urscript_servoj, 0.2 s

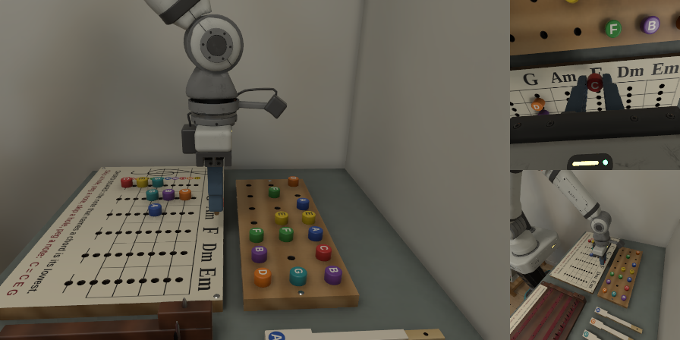R joints -9 31 110 0 38 10, 555 80 54, 0 0 -100, 0 -100 0, 21. Torso joints 430. Camera 571 -434 305, 8 93 -37, 100 -7 2
servoj([-0.1626, 0.5483, 1.9212, -0.0069, 0.6708, 0.1686])
rq_move(207)
set_torso([0.430])

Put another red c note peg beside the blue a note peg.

servoj([-0.2559, 0.4807, 2.0480, -0.0005, 0.6151, 0.2559])
rq_move(228)
